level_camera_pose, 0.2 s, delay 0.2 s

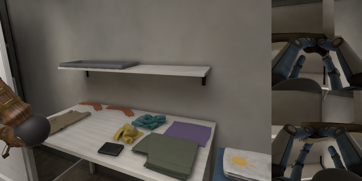R -629 537 989, 24 60 76, -54 -56 62, 70, tips 0 -25 179, 20 0 179, 0 65 179, -28 0 179. L -787 537 1073, 46 61 65, -83 56 7, 60, tips 0 16 179, 16 0 179, 0 -64 179, -22 -1 180. Base. Camera 545, -1 25 97, 100 3 0
R343634497524560576446444562070t500500500i500500500m500500500r500500500 L303634518546561565417556507060t500500500i500500500m500500500r500500500 B500500500

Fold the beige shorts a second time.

R342634497524560576446444562063t500508500i491500500r508500500 L303634518546561565417556507053t500491499i491500499r508501499
